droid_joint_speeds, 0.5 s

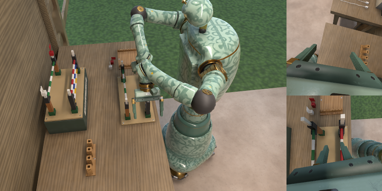R joints 113 5 -110 106 -122 121 133, 388 -74 168, 10 -48 -87, -98 -19 0, 38. L joints 139 56 -121 120 149 -140 17, 397 367 294, 1 50 -87, 100 -1 1, 110. Torso joints 349. Base. Camera 517 1054 1188, -9 -67 -74, -99 14 0

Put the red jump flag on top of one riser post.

[0.20, 0.55, -0.24, 0.47, -0.26, -0.39, -0.55, 0.66, 0.00, 0.00, 0.00, 0.00, 0.00, 0.00, 0.00, 0.00, 0.000, 0.000, 0.000, 0.000]
